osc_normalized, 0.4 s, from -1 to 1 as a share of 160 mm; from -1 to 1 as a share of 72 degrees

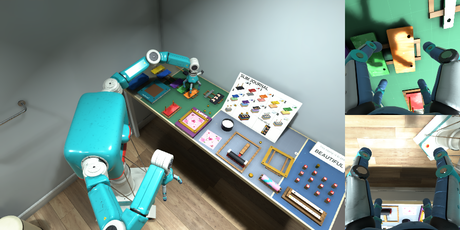R 352 -300 248, 1 -1 -100, 0 100 -1, 126, tips 0 -73 123, 72 0 123, 0 72 123, -72 0 123. L 566 502 73, 0 0 -100, 97 -24 0, 94, tips 0 54 123, 54 0 123, 0 -54 123, -54 0 123. Base. Camera 379 -676 1194, 2 63 -77, 100 -4 -1

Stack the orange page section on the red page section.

[0.000, 0.000, 0.000, 0.000, 0.000, 0.000, -1.00, 0.000, 0.000, 0.000, 0.000, 0.000, 0.000, 0.000, 0.000, 0.000, 0.000, 0.000, 0.000, 0.005, 0.008, -0.069, 0.004, 0.003, 0.108, -0.49, 0.000, 0.000, 0.000, 0.000, 0.000, 0.000, 0.000, 0.000, 0.000, 0.000, 0.000, 0.000, 0.000, 0.000, 0.000]
